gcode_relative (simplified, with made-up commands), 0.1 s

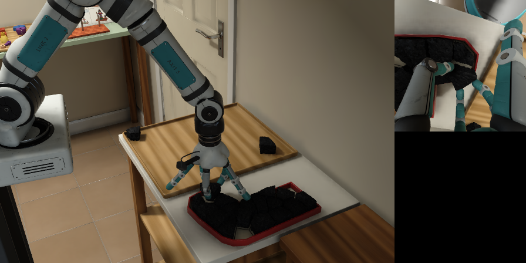R 517 -140 58, 0 0 -100, 50 87 0, 53, tips 0 -34 147, 108 -35 133, 20 28 147, -21 28 147, -105 -35 136. Base. Camera 217 -1089 849, 23 82 -52, 96 -29 -3

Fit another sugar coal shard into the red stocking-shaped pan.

G91 G1 X-2.7 Y-1.6 Z-0.7 A-1.3 B0.2 C0.0 S38.2
